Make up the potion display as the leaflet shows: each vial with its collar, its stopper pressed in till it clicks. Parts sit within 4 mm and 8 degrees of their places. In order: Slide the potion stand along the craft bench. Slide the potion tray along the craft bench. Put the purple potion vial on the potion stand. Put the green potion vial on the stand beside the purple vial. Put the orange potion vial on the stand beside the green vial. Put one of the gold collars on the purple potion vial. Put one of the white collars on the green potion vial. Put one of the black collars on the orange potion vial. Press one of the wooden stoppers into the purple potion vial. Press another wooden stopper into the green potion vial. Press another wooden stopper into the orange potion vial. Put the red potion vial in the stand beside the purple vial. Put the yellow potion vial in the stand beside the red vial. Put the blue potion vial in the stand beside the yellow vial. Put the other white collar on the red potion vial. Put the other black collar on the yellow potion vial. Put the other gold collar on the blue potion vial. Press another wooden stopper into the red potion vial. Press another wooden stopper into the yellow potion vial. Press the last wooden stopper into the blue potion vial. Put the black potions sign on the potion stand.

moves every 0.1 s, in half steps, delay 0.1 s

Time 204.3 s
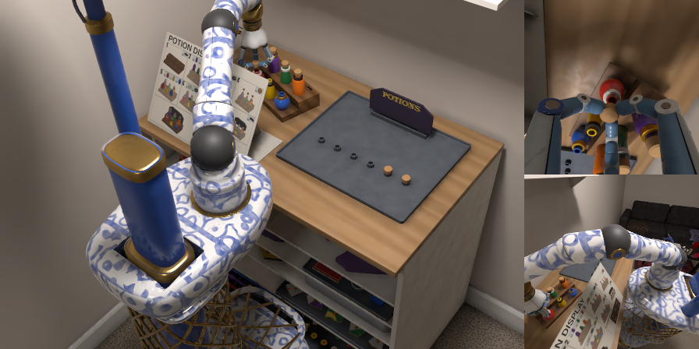C545 R479831700500600500585500553019t500481631i513508631m485509632e462741625

Ri483492487m519490485
R503502502
R503506502
R505508503
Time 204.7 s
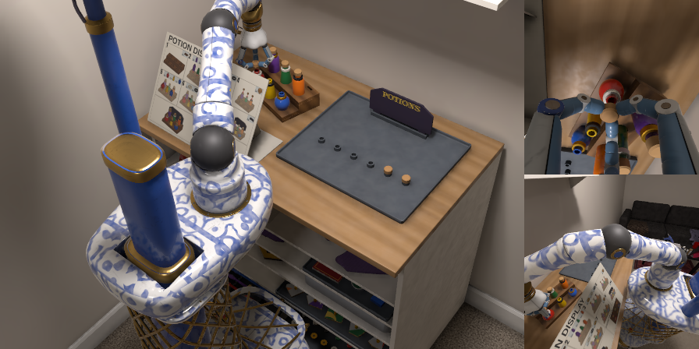C545 R479831700500600500585500553019t500481631i513508631m485509632e462741625

R505508503
R503510502
R500512500
R500510500
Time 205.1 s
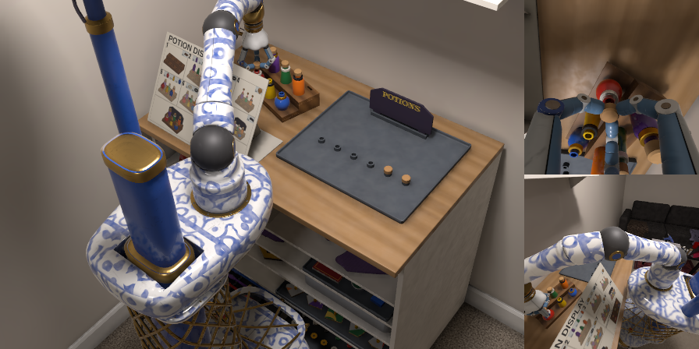C545 R480833701500600500585500553019t500481631i513508631m485509632e463743625

R500510500
R501510498
R501510498
R500510500
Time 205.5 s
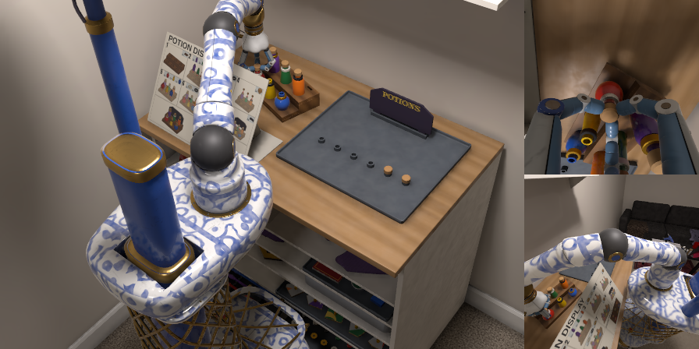C545 R480835701500600500585500553019t500481631i513508631m485509632e463744626

R500510500
R500512500
R500516500
R500520500
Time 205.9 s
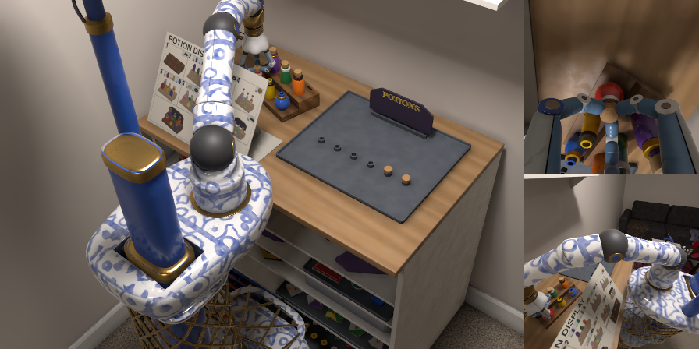C545 R480836701500600501585500553019t500481631i513508631m485509632e463745626

R502524501
R503526500t500511494i484493489m517490487
R503528500t500512494i485491489m516489489
R503528500
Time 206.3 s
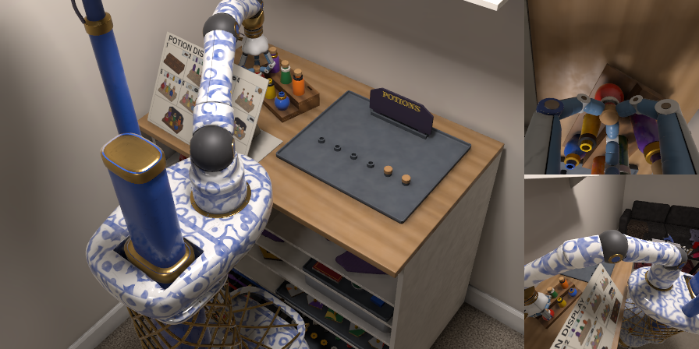C545 R480837701500600501585499553018t500481629i513508629m487509629e463745626

hold
hold
R503512500t500506498i492495496m509494496
R503500500t500500501i499500500m501500500
R503498500t500499500i499500500m500501500
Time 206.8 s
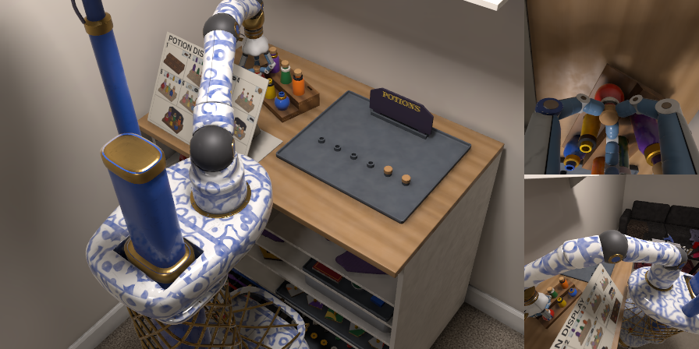C545 R480837701500600501585500553018t500480629i513507629m486509629e463745626

Rt500499499i500501499m500501499
R500500500t500499499i501501499m499500499
R500496500t500498500i502501499m499501499
R500484500t500497501i502501500m498501500
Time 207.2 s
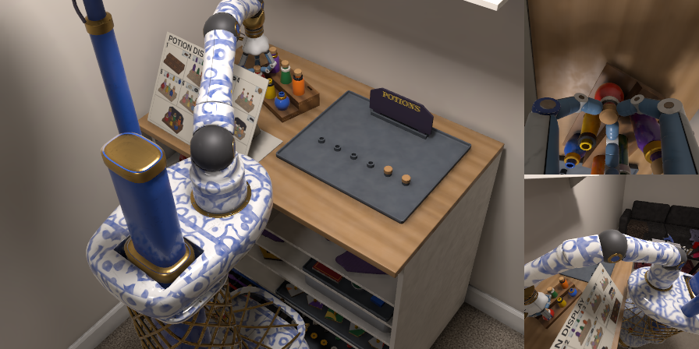C545 R480837701500600500585500553023t500478629i515508629m485510629e463745626

R503472495
R515464469500498500500t500499499
R530460440500494500500t500500501i504502502m497501502
R539468417500492500500t500500502i505503503m496501503
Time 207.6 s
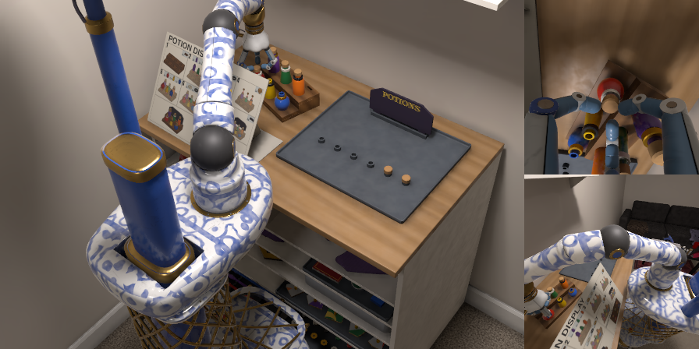C545 R482832699500600500584500554027t500475630i516509629m483511629e463740624

R546482408500492500500e509424450
R550492403497492500500t500499502i503502502m497501502
R548494402497492500500
R549496400497492500500
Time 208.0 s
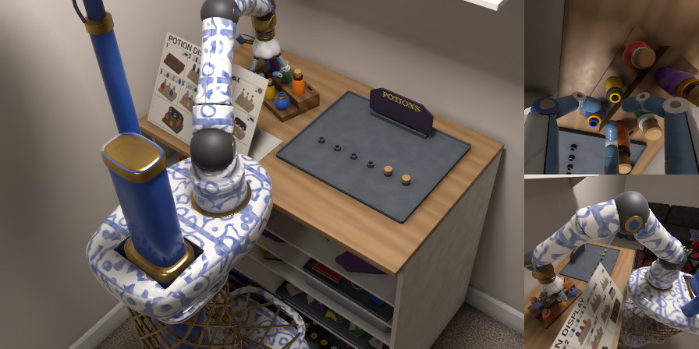C545 R491827680500600501581499558033t500475632i521512632m479512632e465723613

R549498400498492499500i501501500
R551500401498492499500
R553500402497492500500
R557500406497492500500
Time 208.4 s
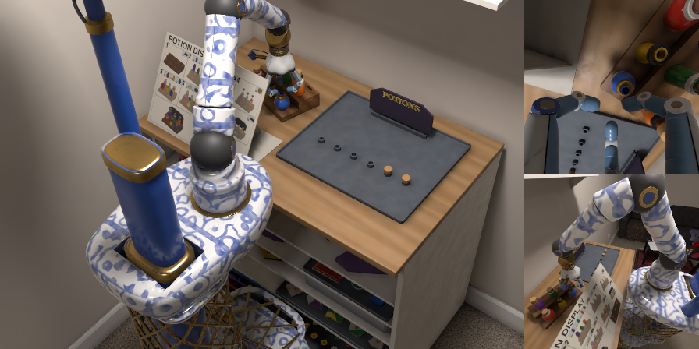C545 R501827659500600501577499563035t500474633i522513632m478513633e470712601

R561502408498492499500
R566502412498492499500
R570500415497492500500
R575500419497492500500
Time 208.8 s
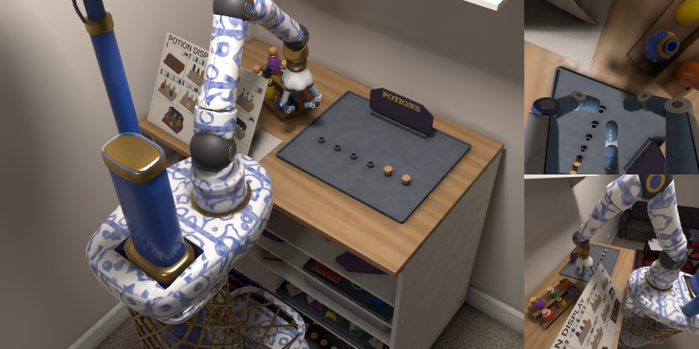C545 R513827639500600501573499568035t500474633i522513632m478513633e477707592

R577500423498492499500
R581500428498492499500
R586498431498492499500
R589500434498492499500
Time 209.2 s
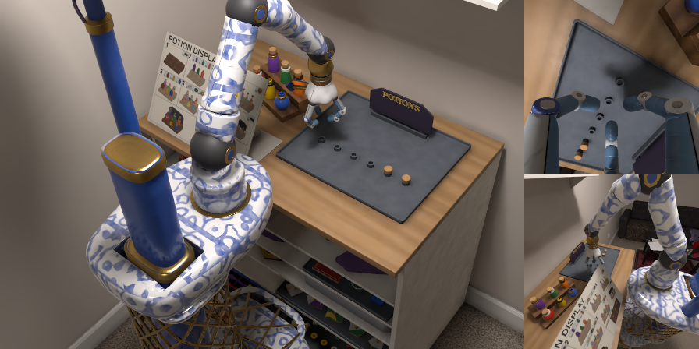C545 R530827622499600501569500572035t500474633i522513632m478513633e485706585

R588504435498492499500
R590506436498492499500
R590510436498492499500
R589516438498492499500
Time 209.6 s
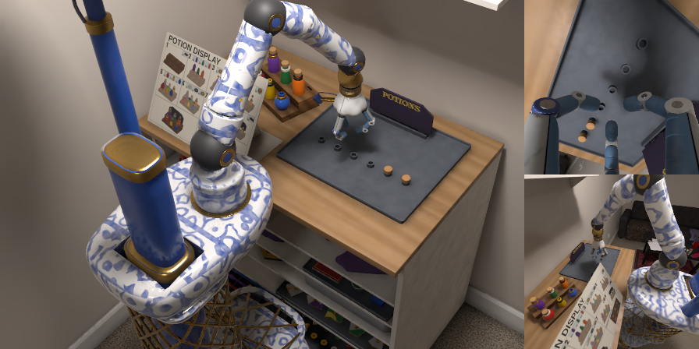C545 R549827608499600500564500577035t500474633i522513632m478513633e495708581

R586524438500492497500
R581540442500492497500
R572554448498494499500
R552558466500496500500
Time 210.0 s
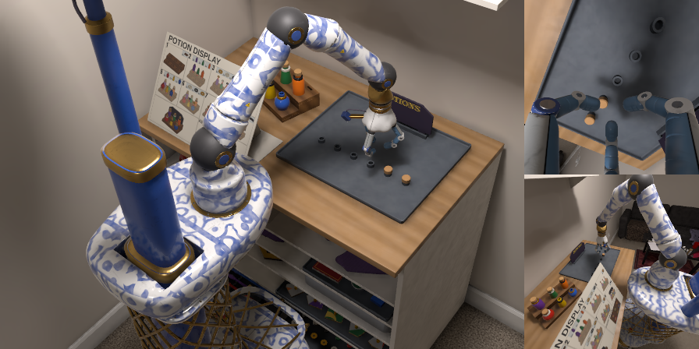C545 R567833595499600500560501580035t500474633i522513632m478513633e508715577

R527552483501498498500
R509532494
hold
hold
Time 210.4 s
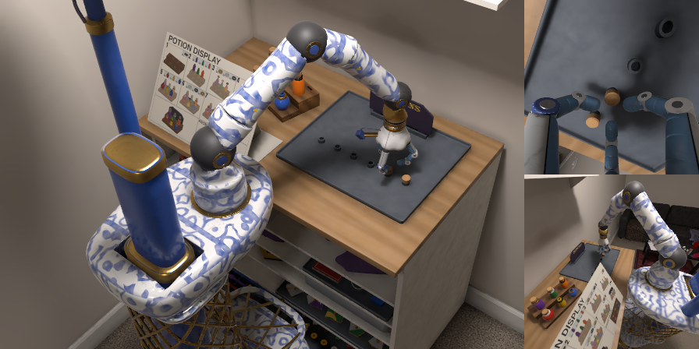C545 R574844590499600500558501582035t500474633i522513632m478513633e517723576

hold
R493514503
R488528506500500497500
R491534506
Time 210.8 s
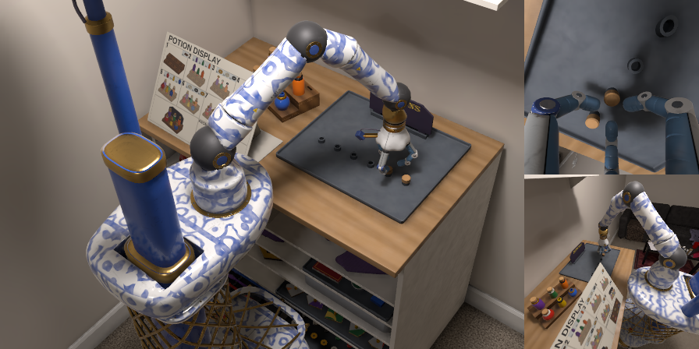C545 R574845590500600500558500582035t500474633i522513632m478513633e517724577

R496530502
R500518500
hold
hold
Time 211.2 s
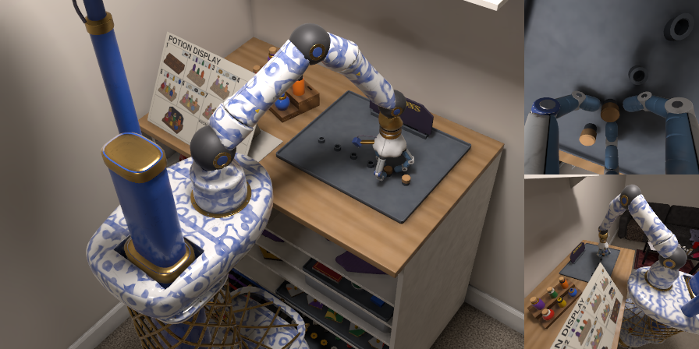C545 R572851591501600499558500582035t500474633i522513632m478513633e519726578

hold
Rt500505500i496498500m504498500
hold
Rt500505500i496498500m504497500
Rt500503500i496497500m504497500
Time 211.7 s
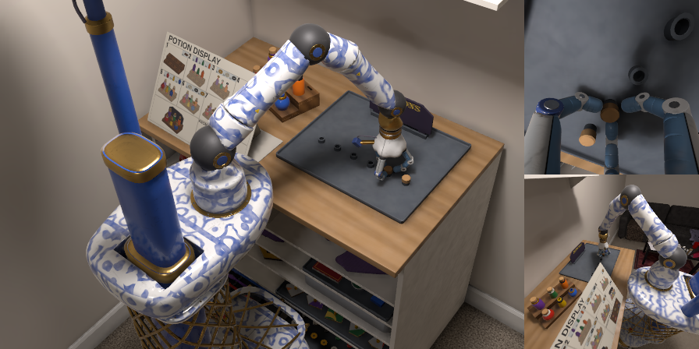C545 R572851591501600499558500582028t500478633i519511632m481511633e519726578

Rt500503500i496497500m504497500
Rt500498500i496497500m501500500
Ri496498500m500500499
Rt500502498i497499498m504498497
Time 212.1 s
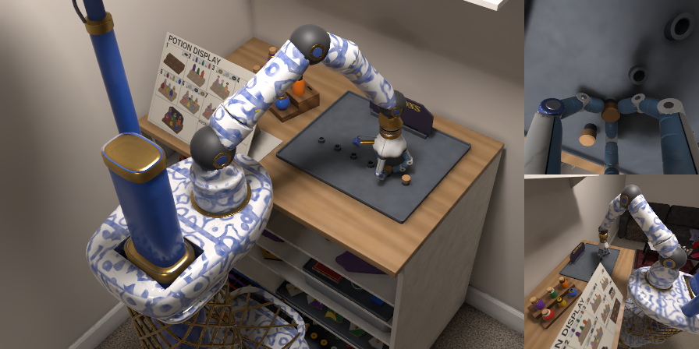C545 R572851591501600499558500582023t500479633i516509633m483510633e519726578

Rt500509495i491495493m512493492
Rt500512494i487493490m515491490
Ri488493491
Ri488494492m513492492
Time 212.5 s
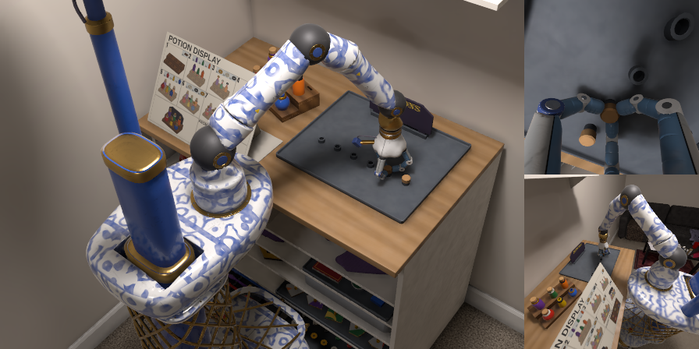C545 R572851591501600499558500582019t500481632i514507631m485509631e519726578

R500498500
R500496500
R496486502
R489470505
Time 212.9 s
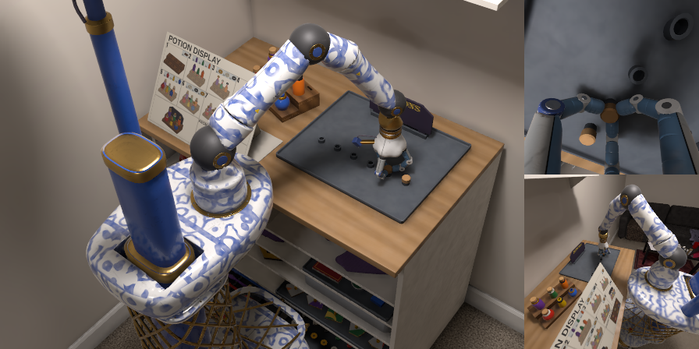C545 R572850591501600499558500582019t500481632i514507631m486509632e519726578

R467464518502502501500t500510494m513491491
R437472533502506501500e453462521
R416480546500508500500
R410484551500508500500
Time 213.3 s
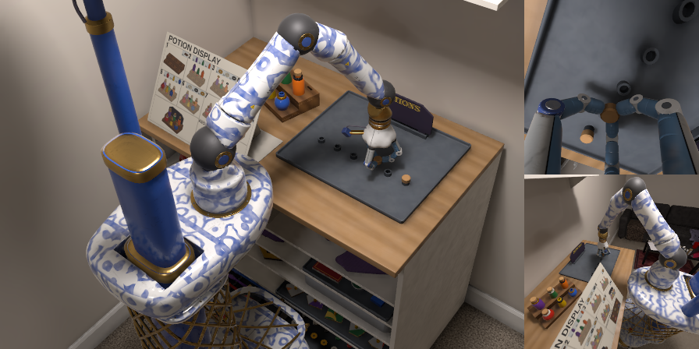C545 R563844596501600500560499580019t500481632i514508631m486509632e512720580

R408486550500510503500t500511493i487493491m514490489
R408486553500510503500t500512493i485492490m516489488
R409486555500508503500t500509495i489495493m512491491
R411486559499508502500
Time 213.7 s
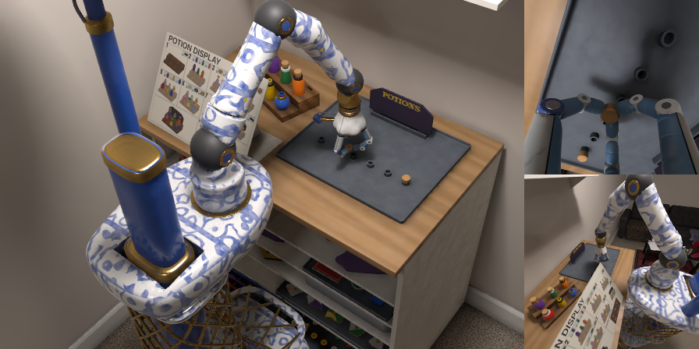C545 R544841607501600500566499575019t500481632i514507631m486509632e500713585

R414486562499510502500t500510494i488494492m513491490
R418486567502510501500t500512493i486493491m515490489
R423486570502508501500t500513492i484492489m517489487
R428486574500508503500t500514491i484492488m517489486
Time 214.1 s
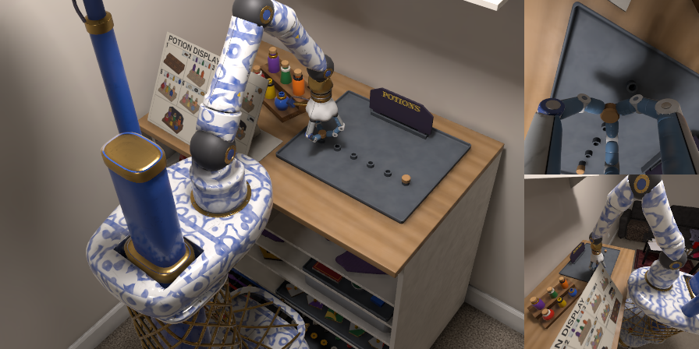C545 R526837620501600500571499571019t500481632i514507631m486509632e487709590

R430484578500510503500
R435484581502510501500m517488486
R437484585502508501500
R443486587500508503500
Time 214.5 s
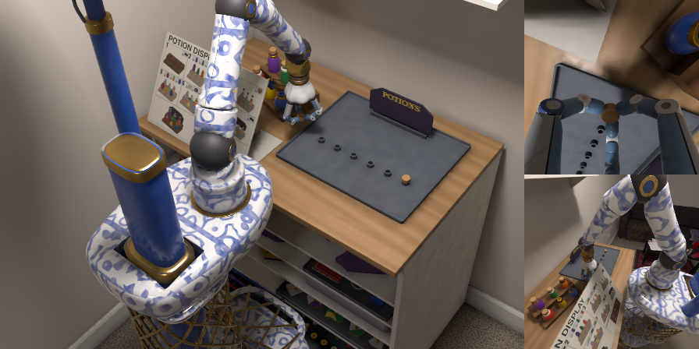C545 R511834637501600500576499566018t500481632i513508631m486509632e477709596

R448486590502510501500
R454484592500510500500
R455484593500508500500
R459486596502508501500e471536541
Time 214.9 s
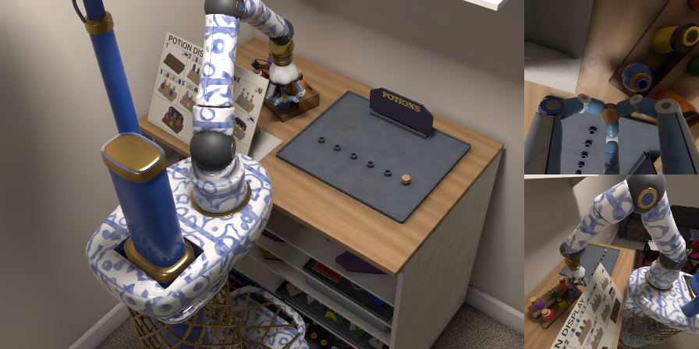C545 R501831657500600499580500560018t500481632i513508631m486509632e469713603

R461486595502508501500t500512492i485493490m516489487
R461484595502508501500t500513491i484492488m517488486
R468490583503508500500
R477500560503506500500
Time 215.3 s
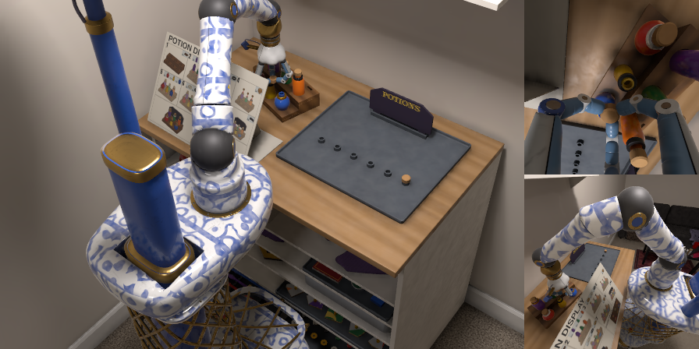C545 R492828678500600499584500555018t500481631i513508631m486509632e464722612

R484504536i484492489
hold
Rt500510494i488495493m513490490
Rt500509495i489495494m512491491
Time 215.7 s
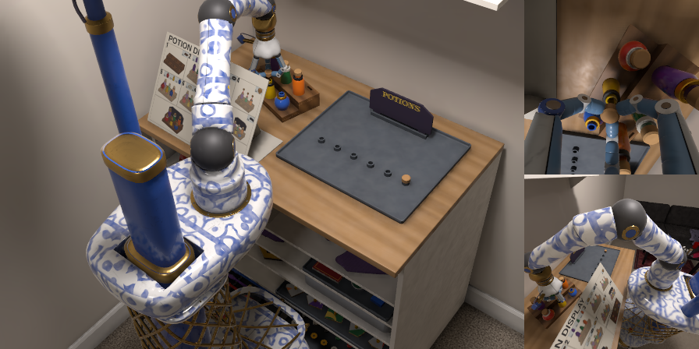C545 R490829684500600500585500553018t500481631i513508631m486509632e463727617

hold
R502502501i489495493
R502506501
R502510501
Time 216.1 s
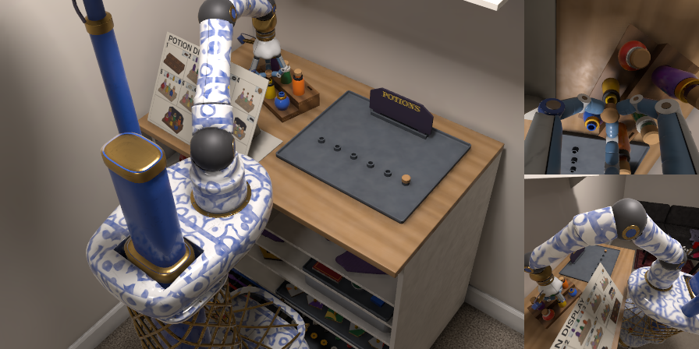C545 R490829684500600501585500553019t500481632i514508632m486509632e463727617

R502510501
R503510500
R501510498
R500510500
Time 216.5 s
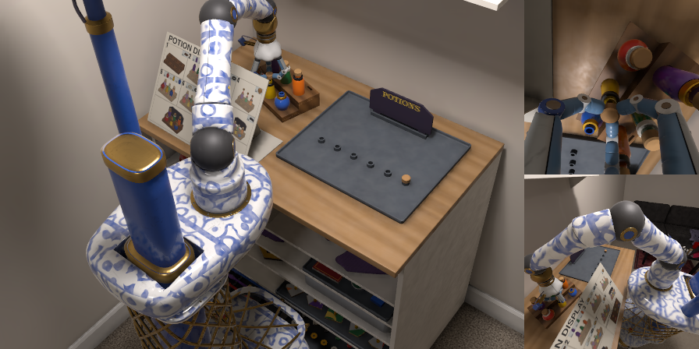C545 R490832684500600500585500553019t500481632i514508632m486509632e463729617

R500510500
R500512500t500510494i487495492m513490490
R500516500t500511493i486494490m515489489
R500518500t500513492i484493489m516489488
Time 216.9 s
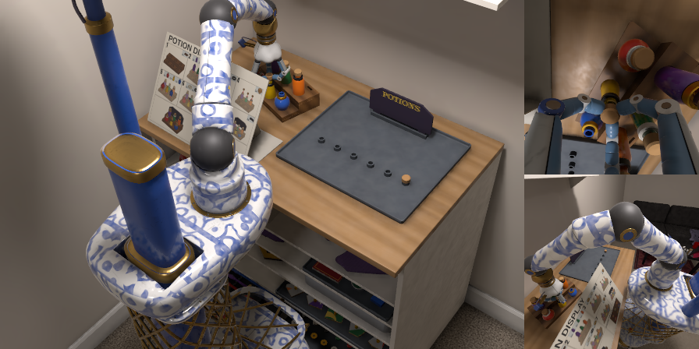C545 R490833684500600501585499553018t500481631i514508631m486509630e463729618

R500522500
R500524500
R501528498t500513494i484491488m516489490
R501530498
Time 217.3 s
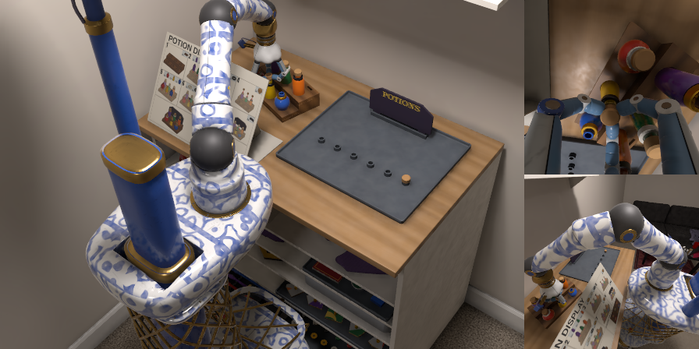C545 R490834685500600501585499553018t500481630i514508630m487509627e463730618

R501534498
R501530498t500514492m513490495
R501522498m515489492
R501524498
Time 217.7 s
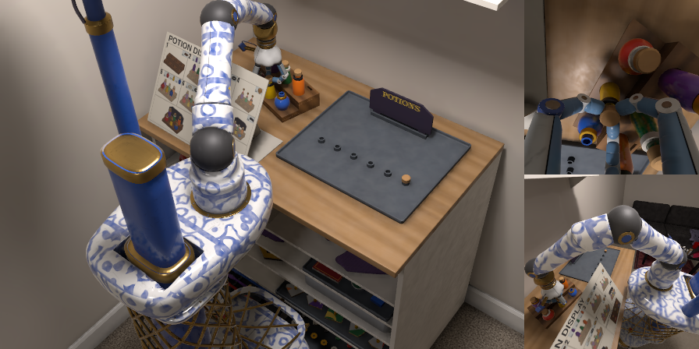C545 R490836684500600501585499553018t500481631i514506629m488510628e464731619

R501524498
hold
hold
R501510498t500507497i491496496m508494497
R501498498t500500501i499499500m501499500
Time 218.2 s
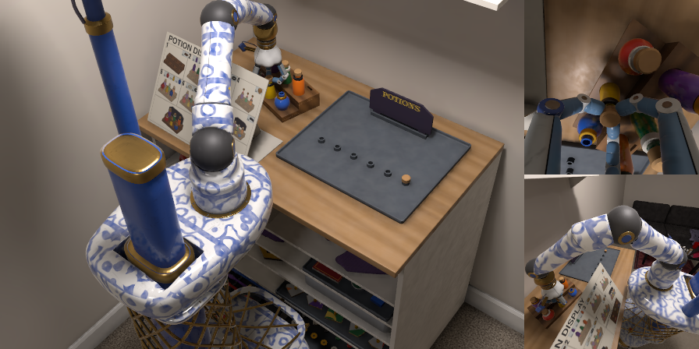C545 R490837684500600501585499553018t500481630i514506629m488510628e464731619

R501496498t500499500i499500500m500500499
Rt500499499i500500499m499500499
R500498500t500499499i500501499m499500499
R500494500t500498499i501501499m499501499
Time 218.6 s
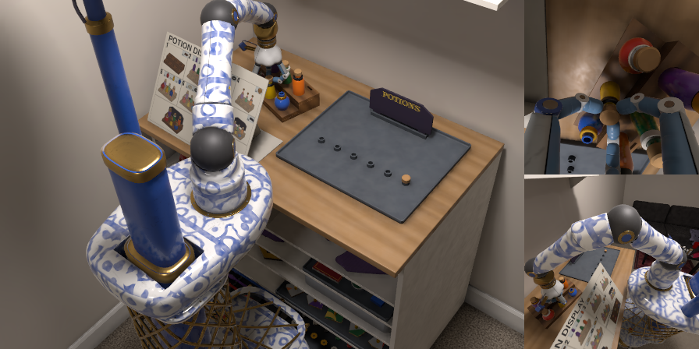C545 R490836684500600501585500553022t500478631i516507630m486511629e464731619

R500484500t500497500i502502499m498501499
R502472494t500497500i503502500
R513460468t500499499i501501500m499501500
R528456437t500500501i502502501m498501502
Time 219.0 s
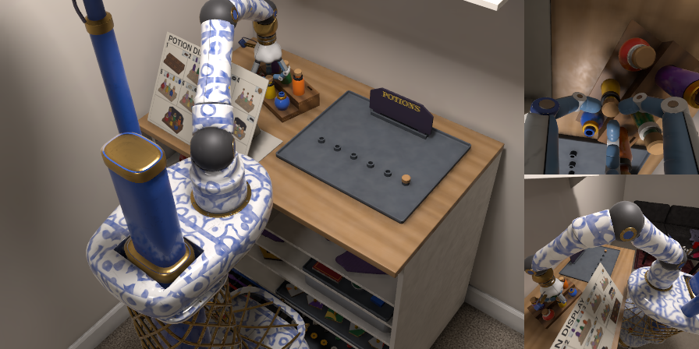C545 R491832683500600501584500554027t500475631i518509629m484512628e463729617

R540468413t500500501i503503502m496501503
R545484402t500499502i503503503m495501504
R549494397497502500500m496500503
R548496394i502502502m497500502
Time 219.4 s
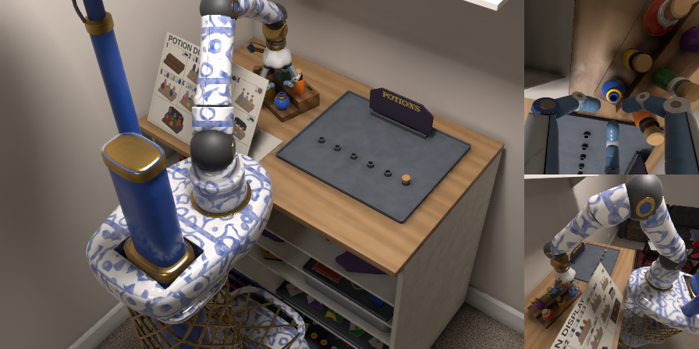C545 R499826665500600501585499553033t500475632i521511631m480513631e466716607

R552498397
R557500400
R563502405
R568502408
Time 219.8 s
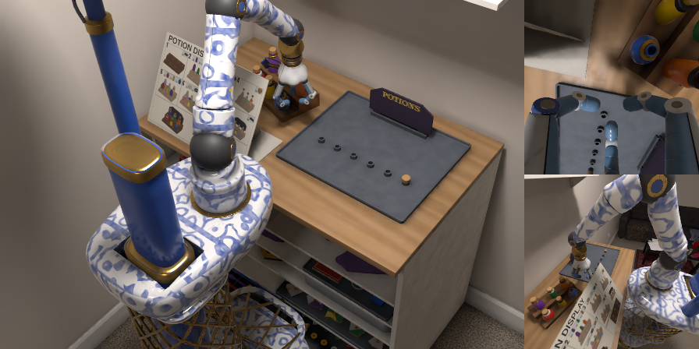C545 R510825643500600501585500553035t500474632i522513633m478513632e471708596

R574500413e530490475
R581500418
R585500423
R587500427498500499500
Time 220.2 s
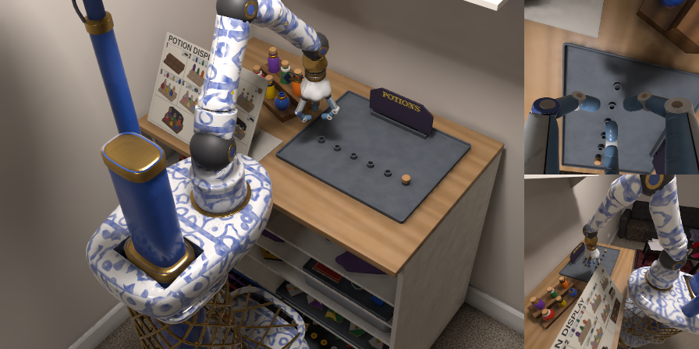C545 R526825625499600501585500553035t500474632i522513633m478513632e478705589

R590500429
R592502430
R593502431498500499500
R590504432
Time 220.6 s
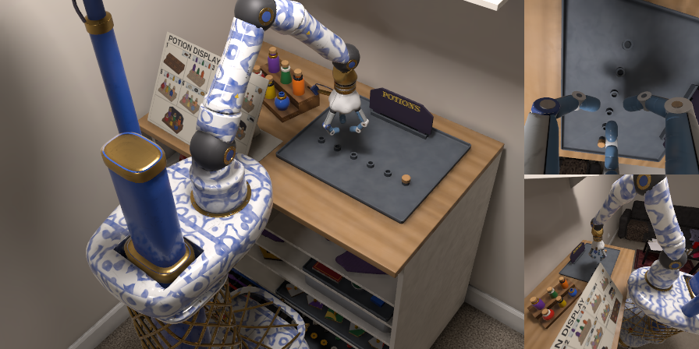C545 R545826609499600500585501553035t500474632i522513633m478513632e489707585

R590508432
R590512432498500499500
R591518435
R587526437
